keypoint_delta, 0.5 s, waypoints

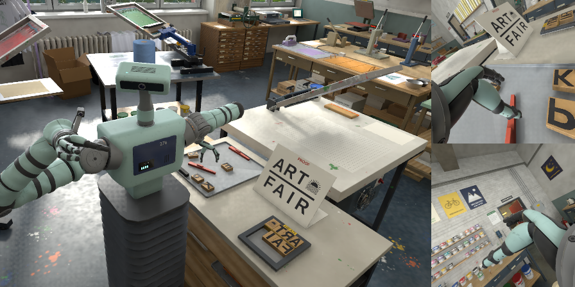R -242 405 640, 93 -3 -38, -36 -35 -86, 81, tips 13 -10 103, 18 89 104, 3 90 105. L 51 993 1560, 10 94 -32, -99 10 -1, 71, tips 13 3 105, 18 -81 105, 4 -81 105. Base. Camera 1083, 4 49 87, 100 -9 0

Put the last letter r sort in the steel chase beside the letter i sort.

R499500501501500499501500499 L439510601505496489493508522t500499500i500500500m500500500 B500500500
